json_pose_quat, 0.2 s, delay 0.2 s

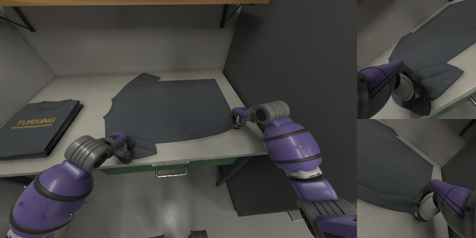R 518 -320 814, 1 0 -100, 100 0 0, 8, tips 17 43 118, 21 64 123, 4 69 123, -12 73 122. L 429 184 814, 0 0 -100, -100 0 0, 11, tips 17 -42 119, 21 -66 123, 4 -70 124, -12 -73 122. Base. Head -6 49. Camera 172 -8 1285, 66 -6 -75, -10 -100 0
{"right": {"position": [0.518, -0.320, 0.814], "rotation": [0.003, 0.706, 0.708, 0.000], "gripper": 0.008, "thumb": [0.017, 0.043, 0.118], "index": [0.021, 0.064, 0.123], "middle": [0.004, 0.069, 0.123], "ring": [-0.012, 0.073, 0.122]}, "left": {"position": [0.429, 0.184, 0.814], "rotation": [0.002, -0.706, 0.708, -0.001], "gripper": 0.011, "thumb": [0.017, -0.042, 0.119], "index": [0.021, -0.066, 0.123], "middle": [0.004, -0.070, 0.124], "ring": [-0.012, -0.073, 0.122]}, "base": [0.000, 0.000, 0.000], "head": [-0.099, 0.851]}

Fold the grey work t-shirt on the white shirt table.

{"right": {"position": [0.523, -0.320, 0.812], "rotation": [0.002, 0.706, 0.708, -0.001], "gripper": 0.020, "thumb": [0.015, 0.030, 0.123], "index": [0.021, 0.066, 0.125], "middle": [0.004, 0.067, 0.124], "ring": [-0.012, 0.068, 0.122]}, "left": {"position": [0.434, 0.184, 0.812], "rotation": [0.001, -0.706, 0.708, 0.001], "gripper": 0.019, "thumb": [0.015, -0.030, 0.123], "index": [0.021, -0.067, 0.125], "middle": [0.004, -0.068, 0.125], "ring": [-0.012, -0.068, 0.122]}}
